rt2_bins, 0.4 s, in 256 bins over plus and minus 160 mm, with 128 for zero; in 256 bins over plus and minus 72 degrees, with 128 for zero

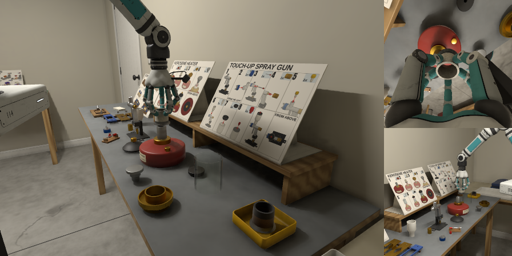R 535 194 209, 0 0 -100, -99 -13 0, 43, tips 0 -29 146, 27 -8 146, 17 23 146, -18 25 147, -29 -10 146. Camera 454 -646 402, 22 93 -30, 97 -23 -1

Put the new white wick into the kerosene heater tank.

0 129 155 124 128 128 135 209 128 128 128 128 128 128 128 128 128 127 127 128 128 129 128
